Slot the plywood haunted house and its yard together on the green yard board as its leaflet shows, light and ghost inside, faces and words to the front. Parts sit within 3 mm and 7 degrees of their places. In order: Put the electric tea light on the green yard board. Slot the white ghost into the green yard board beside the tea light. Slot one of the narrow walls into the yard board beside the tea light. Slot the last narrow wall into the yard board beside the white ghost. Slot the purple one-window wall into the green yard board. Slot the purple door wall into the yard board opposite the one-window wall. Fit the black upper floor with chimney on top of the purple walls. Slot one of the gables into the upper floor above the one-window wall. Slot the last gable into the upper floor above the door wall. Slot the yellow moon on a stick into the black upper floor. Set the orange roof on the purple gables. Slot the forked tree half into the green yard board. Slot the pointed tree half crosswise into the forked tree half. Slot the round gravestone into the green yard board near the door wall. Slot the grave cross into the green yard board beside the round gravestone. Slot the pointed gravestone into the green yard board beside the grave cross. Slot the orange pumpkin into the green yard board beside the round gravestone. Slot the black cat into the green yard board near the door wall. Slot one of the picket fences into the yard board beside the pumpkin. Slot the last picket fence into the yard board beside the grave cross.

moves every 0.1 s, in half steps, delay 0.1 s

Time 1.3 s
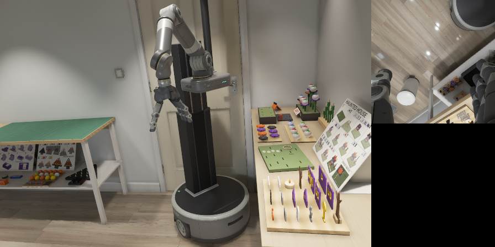C519 R471599552500600500585500553152t500408676i530590678m500590678r470590678e484480636

hold
B500500497
B500500489
B500500478
R497500501 B500500467
B500500457
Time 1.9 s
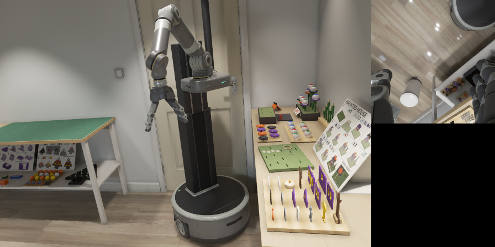C519 R461599555500600500588500548152t500408676i530590678m500590678r470590678e480480638

R497500501 B500500448
B500500440
R497500501 B500500433
B500500428
B500500425
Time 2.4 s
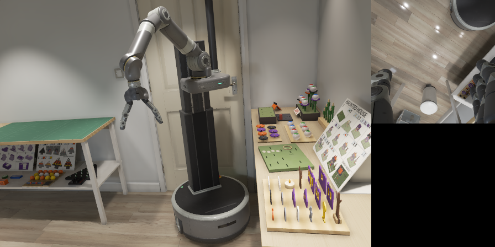C519 R426599572500600500597500526152t500408676i530590678m500590678r470590678e464480648

B500500423
B500500423
B500500425
B500500427
B500500431
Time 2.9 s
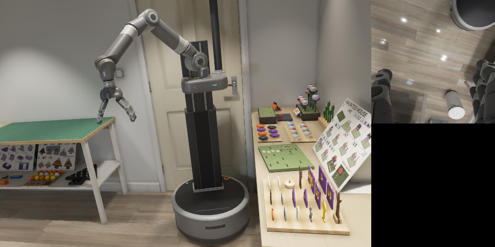C519 R390599602500600500600500497152t500408676i530590678m500590678r470590678e449480665

B500500437
B500500445
B500500453
B500500462
R501500498 B500500472
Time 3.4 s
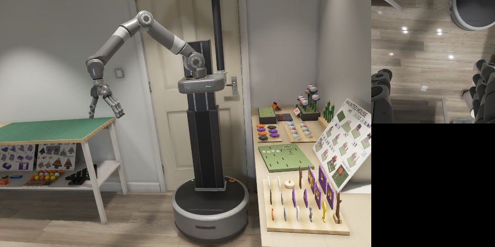C519 R373600627500600500598500478152t500408676i530590678m500590678r470590678e442480676

B500500483
R503500497 B501500494
R503498497 B506500500
B515500501
B525500501
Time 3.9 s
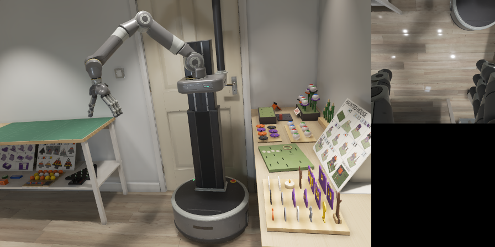C519 R369599632500600500596500474152t500408676i530590678m500590678r470590678e440480679

B534500500
B542500500
B550500500
B556500500
B561500500
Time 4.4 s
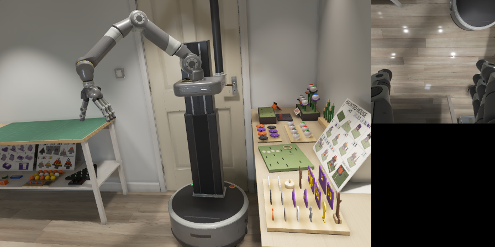C519 R363599610500600500596500474152t500408676i530590678m500590678r470590678e435480660

B565500500
B567500500
B567500500
B566500500
B564500499
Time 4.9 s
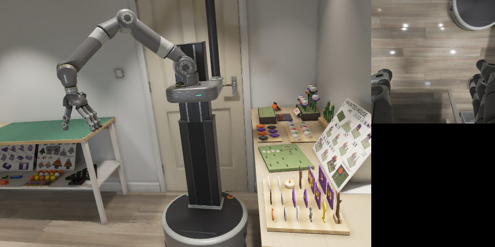C519 R353599571500600500597500474152t500408676i530590678m500590678r470590678e424480618

B560500499
B554500500
B548500500
B540500500
B531500500
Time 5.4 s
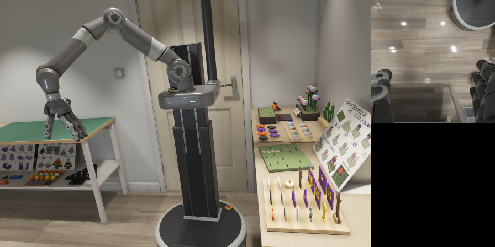C519 R346599545500600500596500474152t500408676i530590678m500590678r470590678e417480595

B522500500
B512500500
B504500501
B500500506
B499500514
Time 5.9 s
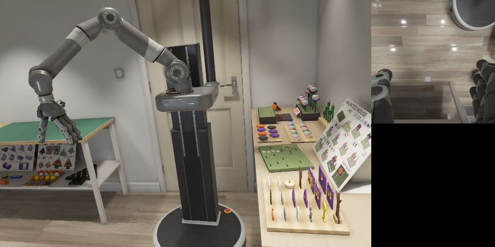C519 R344599537500600500597500474152t500408676i530590678m500590678r470590678e414480585

B499500522
R501500496 B500500529
B500500536
R501500498 B500500542
R503500499 B500500548
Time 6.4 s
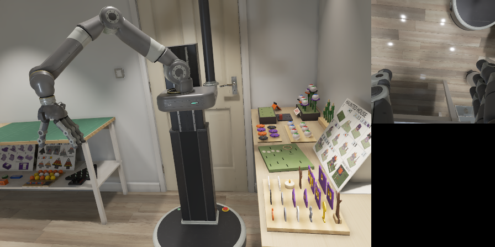C519 R354599520500600500599500486152t500408676i530590678m500590678r470590678e418480576

R503500499 B500500554
B500500560
B500500565
B500500569
B500500573
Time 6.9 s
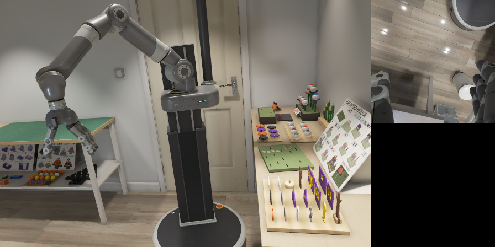C519 R380599492500600500600500510152t500408676i530590678m500590678r470590678e429480561

R503500499 B500500576
B500500579
B500500581
B500500582
B500500583
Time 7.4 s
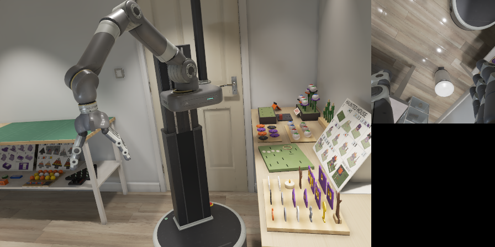C519 R422600465500600500592500539152t500408676i530590678m500590678r470590678e448480546

B500500582
B500500581
B500500580
B500500577
B500500574
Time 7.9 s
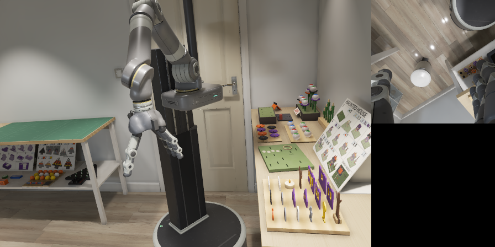C519 R466600453500600500578500563152t500408676i530590678m500590678r470590678e466480539

B500500571
B500500567
B500500562
R498500499 B500500556
B500500550
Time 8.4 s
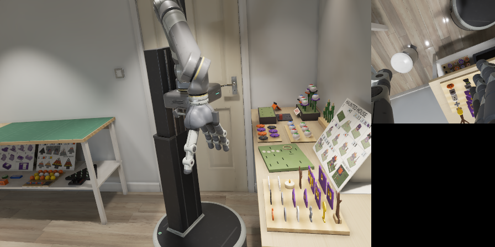C519 R511599453500600500557500582152t500408676i530590678m500590678r470590678e489480536

B500500544
R497500501 B500500538
B500500531
R498498499 B500500524
B500500517
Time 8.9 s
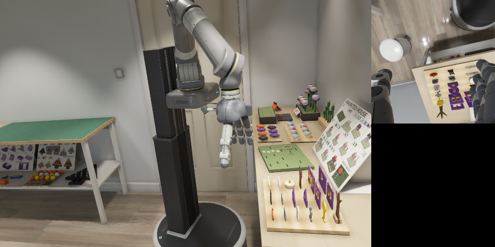C519 R531600458500600500546500589152t500408676i530590678m500590678r470590678e498480537

R498500499 B500500509
hold
hold
hold
hold
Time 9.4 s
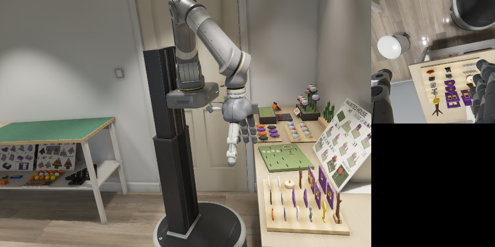C519 R534599459500600500544500590152t500408676i530590678m500590678r470590678e501480537

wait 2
R500498500e500504504
Re500508506
Re500510506
Re500510506
Re499514508
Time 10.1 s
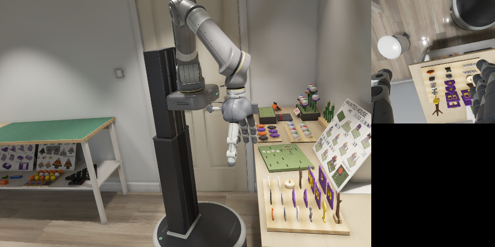C519 R534599459500600500544500590152t500408676i530590678m500590678r470590678e501482538

Re500516511
Re500518511
R502498501e500520511
Re499524513
Re499526513
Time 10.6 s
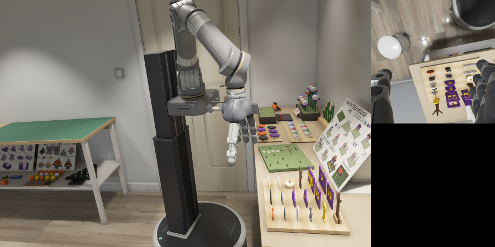C519 R534599459500600500544500590152t500408676i530590678m500590678r470590678e501487541

Re499528513
Re501528513
Re501530513
Re500532511
Re500532511
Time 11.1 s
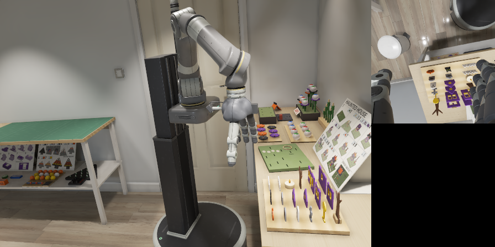C519 R534599459500600500544500590152t500408676i530590678m500590678r470590678e501494544

Re502532511
Re502532511
Re501532509
Re501532509
Re501534509
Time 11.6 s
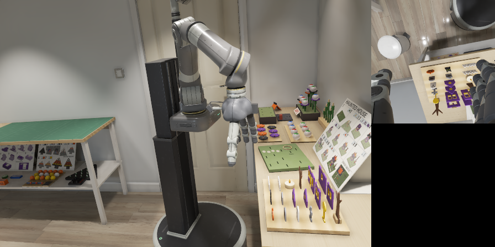C519 R534599459500600500544500590152t500408676i530590678m500590678r470590678e501502548

Re503534510
Re503534508
R500500500e502534507
Re502536507
Re502538505
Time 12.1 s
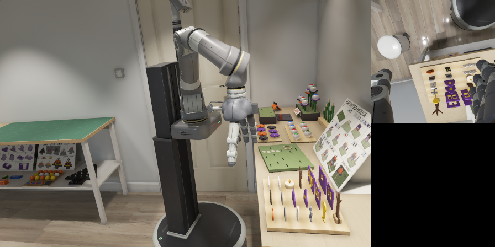C519 R534599459500600500544500590152t500408676i530590678m500590678r470590678e501514551

Re502538505
Re503534503
R500502500e501528503
Re501524503
Re502520501
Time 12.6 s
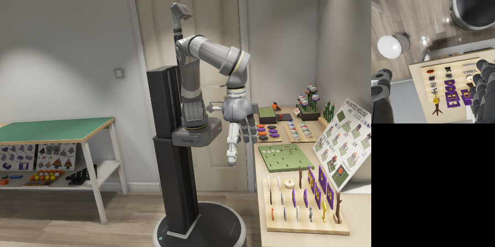C519 R534599459500600500544500590152t500408676i530590678m500590678r470590678e502521552

hold
Re500512500
hold
hold
hold
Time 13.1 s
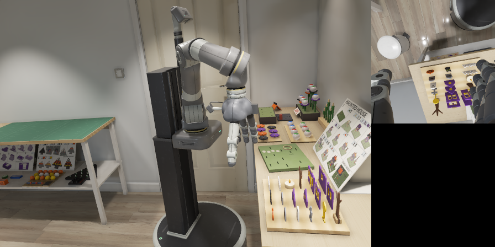C519 R534599459500600500544500590152t500408676i530590678m500590678r470590678e502525552

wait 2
Ri500505498r500505498
Ri500516492r500516492
Ri500522488r500522488
Ri500523486r500523486
Ri500516489r500516489
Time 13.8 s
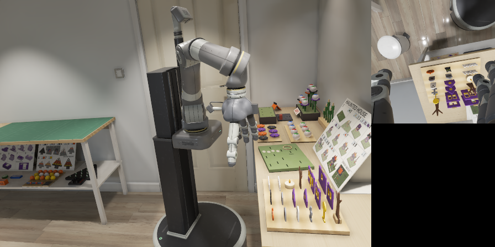C519 R534599459500600500544500590152t500407676i530611668m500590678r470611668e502525552

Ri500513490r500513490
Ri500509493r500509493
hold
R501502503t500504500m500497500
R517516511500502500500t500512500m500489500
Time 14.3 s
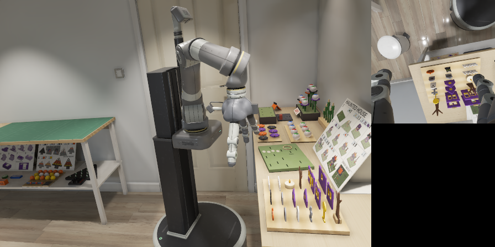C519 R534599459500600500544500590152t500407676i530625657m500590678r470625657e502525552

R538532523500506500500m500488500
R558546533502510501500t500510499m500489499
R566556539503510499500t500508499m500490499
R568560541501510498500t500507500m500489500
R569558542501510498500t500507500m500488500
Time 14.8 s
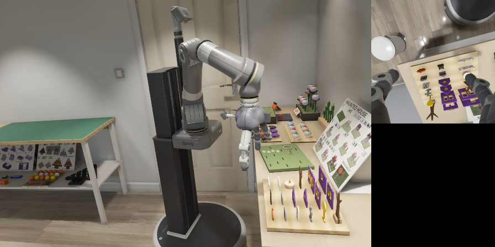C519 R547611466500600501550499586126t500422676i530625657m500572678r470625657e505524553

R571558543501510498500t500507500m500488500
R569560542503510499500t500507500m500488500
R568558541503510499500t500508500m500488500
R569558542501512496500t500508500m500488500
R569558542501512496500t500509500m500488500
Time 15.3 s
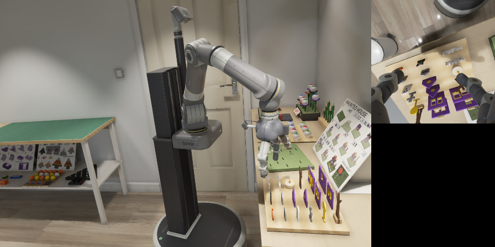C519 R569629479502600503561497580096t500433676i530625657m500553678r470625657e514526552

R569558542501510498500t500509500m500488500
R568558541501510498500t500510500m500488500
R562560539501508498500t500510500m500490500
R544558526501506498500t500510500m500495500
R523554513t500509500m500496500
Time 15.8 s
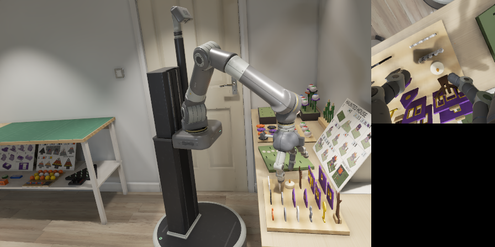C519 R585644489502600504567495574070t500445676i530625657m500538678r470625657e521529550

R509534505499502497500t500511500m500498500
R501512503t500512500
Rt500503500m500499500
Rt500506499i500498501m500489498r500498501
Ri500499500m500499500r500499500
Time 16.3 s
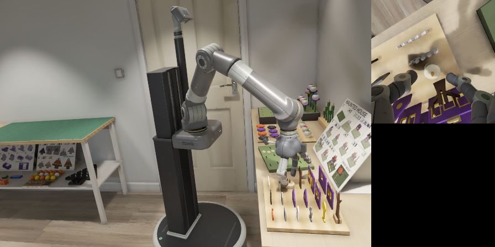C519 R587650490503600504568495573053t500457676i530624658m500534678r470624658e524532547

R500508500t500507499i500499500m500493499r500499500
R500518500t500504500i500502498m500505501r500502498
R501526498i500502499r500502499
R501524498
R500514500
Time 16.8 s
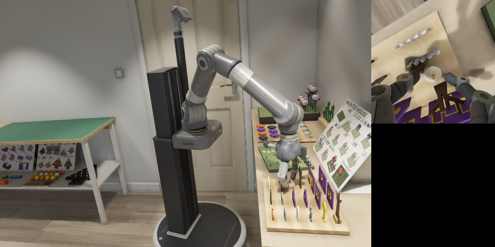C519 R587654489503600504568495573048t500462676i530625656m500534678r470625656e524533546

hold
R499500502
hold
Rt500503500m500496500
R500504500t500505500m500495500
R500506500m500495500
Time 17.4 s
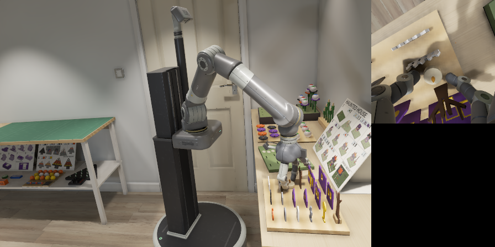C519 R587655490504600503568495573046t500464676i530625657m500533678r470625657e525534545

R500506500t500505500m500495500
Rt500505500m500495500
Rm500495500
Rt500505500m500495500
Rt500501500m500498499
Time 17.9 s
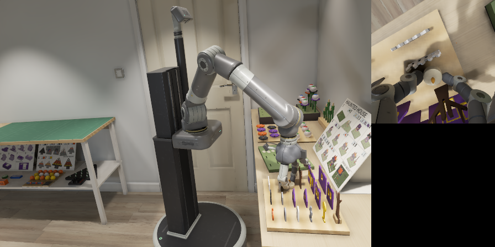C519 R587656489503600503568495573033t500470676i530625657m500526679r470625657e525534545

R500498500t500504499i500498502m500492498r500498502
R500474500t500508497i500494506m500487495r500494505
R501448503501502498500t500509497i500491508m500485495r500491508
R509444527501522498500t500510497i500492507m500485495r500492507
R519456557502546501500i500492506r500492506
R527478579501562503500i500492506r500492506
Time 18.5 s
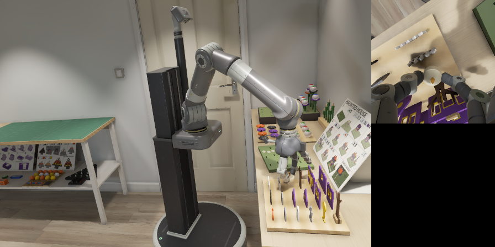C519 R588648492505600503573494568031t500471675i530617663m500525678r470618663e523530550

R529494591499572502500i500494504r500494504
R530502593500576500500
R531502591500576500500
R530502589502572501500i500502499r500502499
R530502589502570501500
